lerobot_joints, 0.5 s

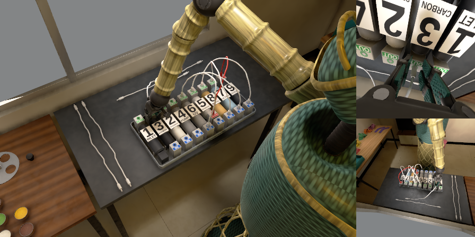R joints 116 2 15 106 -115 -25 134, 755 -131 108, 37 -12 -92, 32 95 0, 28. Torso joints 823. Base. Camera 138 497 1295, 34 -47 -82, -80 -61 2
{"j1.pos": 116.4, "j2.pos": 2.0, "j3.pos": 15.2, "j4.pos": 106.0, "j5.pos": -115.4, "j6.pos": -24.8, "j7.pos": 134.4, "grip.pos": 25, "t1.pos": 823.0, "forward.pos": 0.0, "left.pos": 0.0, "turn_left.pos": 0.0}

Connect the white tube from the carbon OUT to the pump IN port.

{"j1.pos": 117.5, "j2.pos": 1.9, "j3.pos": 15.3, "j4.pos": 106.8, "j5.pos": -114.7, "j6.pos": -24.8, "j7.pos": 134.1, "grip.pos": 24, "t1.pos": 823.1, "forward.pos": 0.0, "left.pos": 0.0, "turn_left.pos": 0.0}
